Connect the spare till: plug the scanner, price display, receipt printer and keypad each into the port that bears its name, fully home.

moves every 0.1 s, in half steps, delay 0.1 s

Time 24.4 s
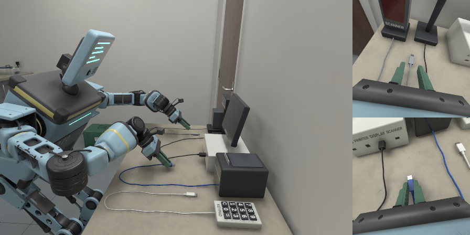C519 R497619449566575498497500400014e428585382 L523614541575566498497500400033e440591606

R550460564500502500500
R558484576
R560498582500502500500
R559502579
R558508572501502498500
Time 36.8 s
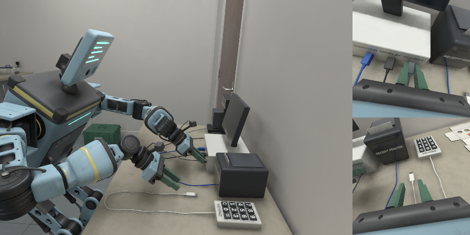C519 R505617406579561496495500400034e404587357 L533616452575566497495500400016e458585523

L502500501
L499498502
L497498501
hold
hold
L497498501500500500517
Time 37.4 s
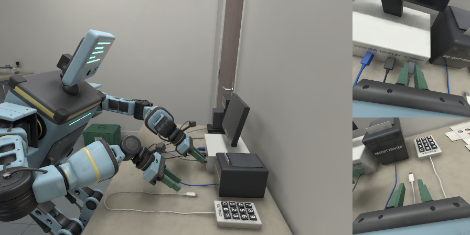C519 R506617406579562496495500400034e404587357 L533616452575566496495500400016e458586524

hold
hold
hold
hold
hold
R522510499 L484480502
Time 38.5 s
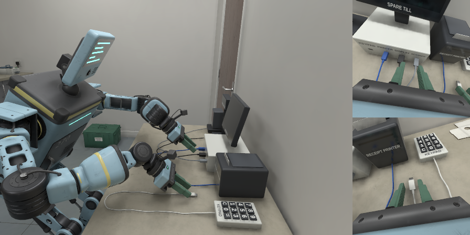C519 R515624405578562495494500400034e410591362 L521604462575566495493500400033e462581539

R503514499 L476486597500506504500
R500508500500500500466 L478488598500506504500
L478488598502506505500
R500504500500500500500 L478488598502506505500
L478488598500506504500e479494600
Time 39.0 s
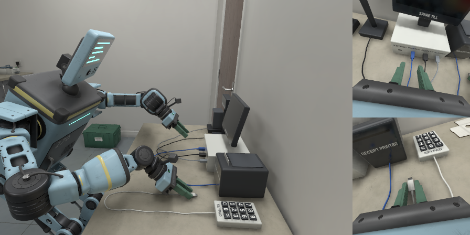C519 R516626405579561495494500400016e410592362 L515600488572569491487500401033e461582567

L480488598500506504500
L480488598501506503500
L479490596502506505500
L479492596500506504500
L480498594501506503500
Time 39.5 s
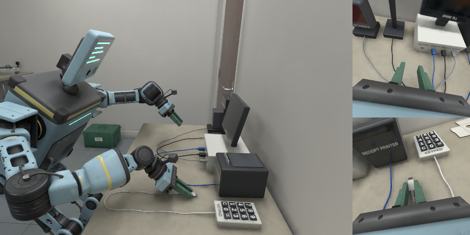C519 R516626405579561495494500400016e410592362 L508596515569571486481500402033e451581593

L480506583
L484512570e449496565
L490512548e463496543
L494508528
L498506514
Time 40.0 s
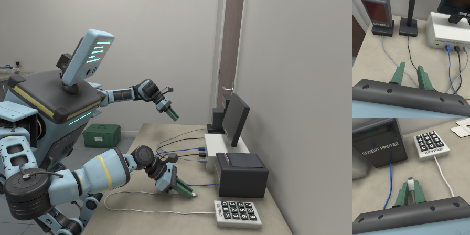C519 R516626405579561495494500400016e410592362 L504599531568571486479500402033e439582608

L501502507
L501502503
hold
hold
R499476506
R500448515e510470502
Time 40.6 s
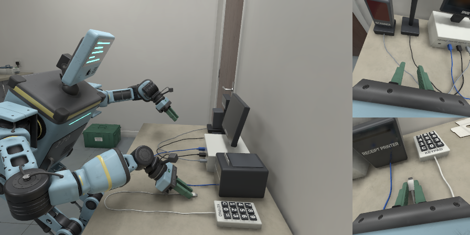C519 R516626405579562495494500400016e410591363 L504599532568572486480500402033e438582609

R502428534
R503430556
R506454579
R507482593
R506496599e551494558
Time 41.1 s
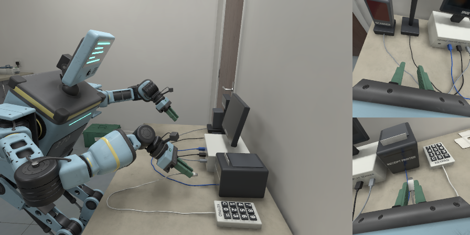C519 R517611420579562495494500400016e420585371 L504599532568572486480500402033e439582609

R505500601e547496561
R504500603e547498567
R506502604e546498573
R507500602e543496576
R504500603
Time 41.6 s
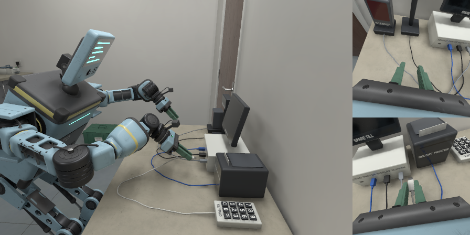C519 R518611448579561495494500400016e433584390 L504599532568572486480500402033e439582609

R504500603
R505500601
R504500603
R507500602
R508506595
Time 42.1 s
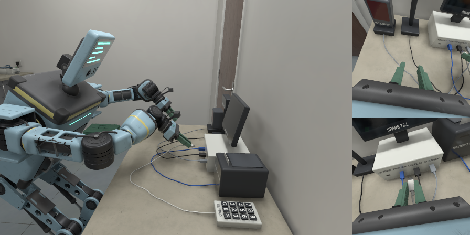C519 R520611477579561495494500400016e440584415 L504599532568572486480500402033e439582609

R511514584
R520528553
R528538521
R525532502
R521514498
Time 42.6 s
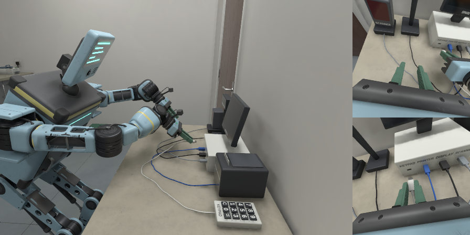C519 R525617492579561495494500400016e440587430 L504599532568572486480500402033e439582609

R513502499
R507500499
hold
hold
R500500500
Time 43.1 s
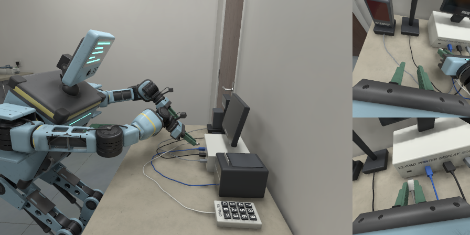C519 R527618491579561495494500400016e440587431 L504599532568572486480500402033e439582609

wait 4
R513500499
R524500500497502501500
R522500501
R515498500
R513498499
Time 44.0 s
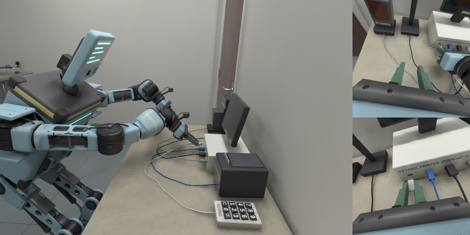C519 R532618492579561494493499400016e440586435 L504599532568572486480500402033e439582609

R513500499
R513500499
R513502499
R513502499
hold
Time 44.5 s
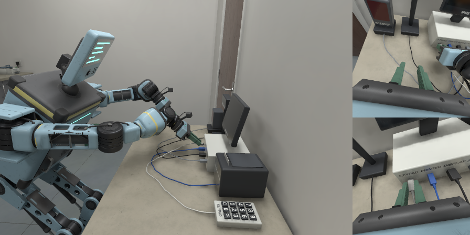C519 R534618491578562493493499400016e440586438 L504599532568571486480500402033e438582609

hold
R513504499
R518508499
R521508498 L502502501
R521510498
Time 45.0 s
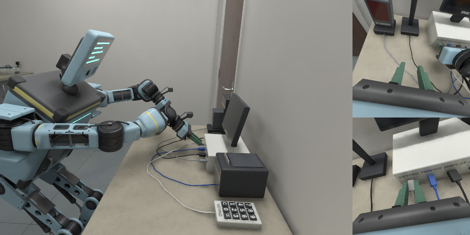C519 R535618491578562493492499400016e439586439 L504599532568571486480500402033e438582609

hold
hold
R513508499
R507506499
R503504499
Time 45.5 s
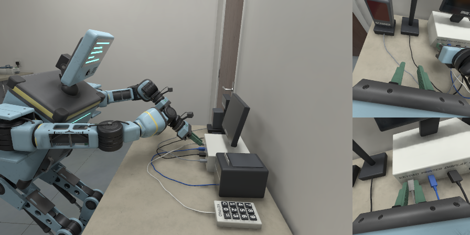C519 R535618491578562493493498400016e440586438 L504599532568571486480500402033e438582609

R500502500
R499502502
hold
hold
R499502502500498500517
hold
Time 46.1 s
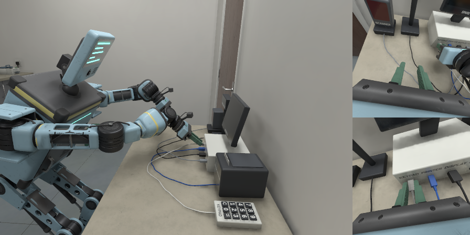C519 R535618491579561494493499400018e440586438 L504599532568572486480500402033e438582609

hold
hold
R489486500
R471464500
R449446497e506470457
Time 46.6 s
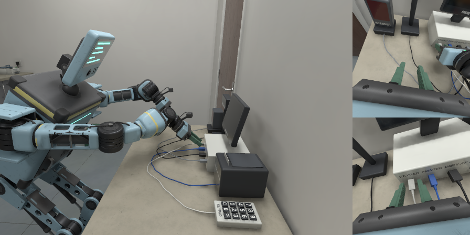C519 R533616491579561494494499400033e440585435 L504599532568572486480500402033e438582609

R431438489
R423438481
R424448475
R436464476
R457476483
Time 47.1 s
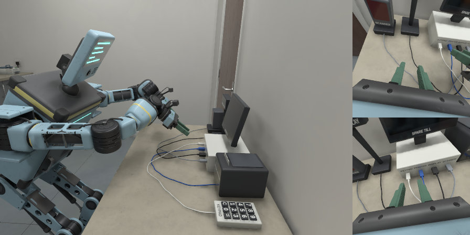C519 R514601487579561495494499400033e440578419 L504599532568572486480500402033e438582609

R478488490
R489494495
hold
R498500499
hold
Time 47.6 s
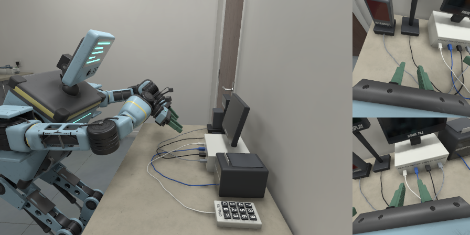C519 R510598485579561494494499400033e440577417 L504599532568572486480500402033e438582609

hold
hold
hold
hold
hold
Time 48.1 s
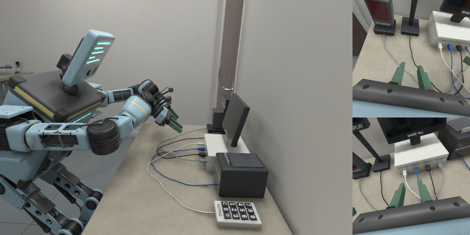C519 R509598485579561494493499400033e440577417 L504599532568572486480500402033e438582609

hold
hold
hold
hold
hold
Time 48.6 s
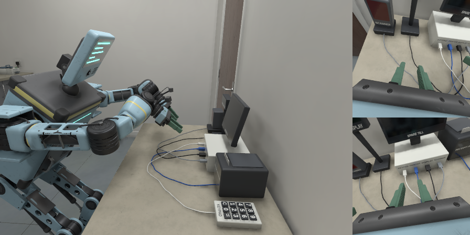C519 R509598485579561494493499400033e440577417 L504599532568572486480500402033e438582609

done
